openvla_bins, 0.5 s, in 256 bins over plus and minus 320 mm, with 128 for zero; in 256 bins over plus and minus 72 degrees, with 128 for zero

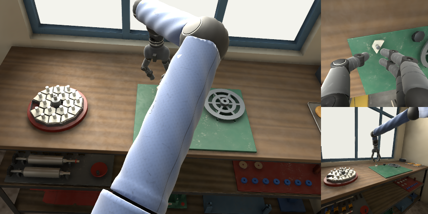R -13 -138 1301, 2 69 73, 98 14 -16, 28, tips 0 -26 177, 15 25 178, -15 25 178. Base. Camera 986, 7 -67 -74

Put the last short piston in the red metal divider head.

132 132 134 128 127 127 48 128 128 128 128 128 128 128 128 128 128 128 128
